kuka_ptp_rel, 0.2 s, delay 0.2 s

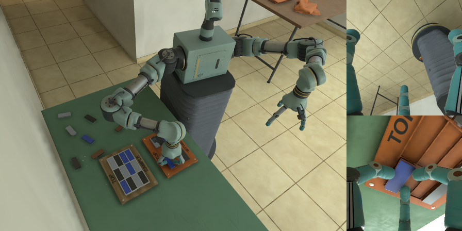R joints 75 65 -80 117 -132 109 97, 416 -341 822, 0 0 -100, -16 99 0, 31, tips 0 -25 132, 19 12 132, -19 13 132. L joints 117 24 -98 79 -108 121 -76, 533 129 1077, 0 0 -100, 0 -100 0, 142, tips 0 82 147, 71 -41 147, -71 -41 147. Torso joints 285. Base. Camera 910 -632 1830, -56 32 -76, 41 91 8

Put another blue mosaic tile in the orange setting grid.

R: PTP_REL {A1 -0.14, A2 -0.12, A3 -0.03, A4 -0.09, A5 -0.07, A6 -0.14, A7 0.10}
R: GRIP(34.0)
R: SET_thumb({thumb_x 0.0, thumb_y -3.1, thumb_z 0.3})
R: SET_index({index_x 2.0, index_y 2.0, index_z 0.1})
R: SET_middle({middle_x -2.0, middle_y 1.9, middle_z 0.2})
